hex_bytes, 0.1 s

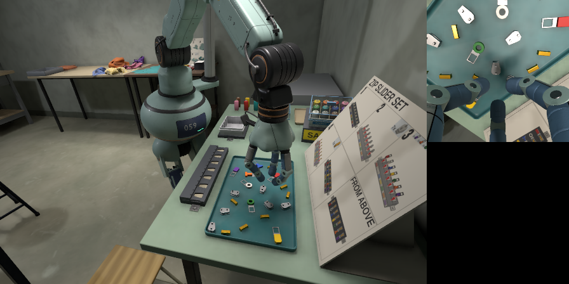R 108 334 426, 0 100 1, 100 0 3, 22, tips 0 -19 146, 16 9 147, -16 9 147. Base. Camera 433, -4 48 88, 100 8 0

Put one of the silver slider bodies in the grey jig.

7EC7FD838802804809D80800800800800800800800800800800800800
